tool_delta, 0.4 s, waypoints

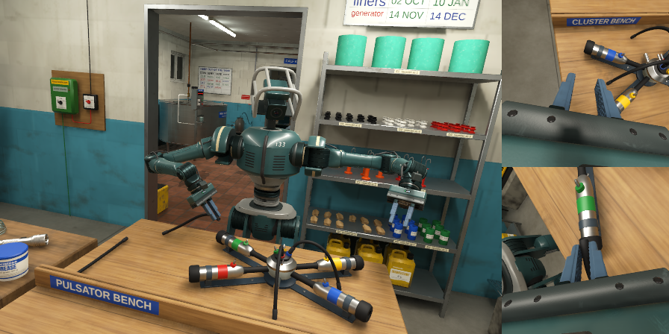R -102 494 1161, 60 80 -11, -58 33 -75, 13. L 504 376 937, -40 71 -58, -82 -1 57, 32. Base. Camera 633, 2 24 97, 100 -8 0

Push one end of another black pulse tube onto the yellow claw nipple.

R574462502501491550487 L500500500
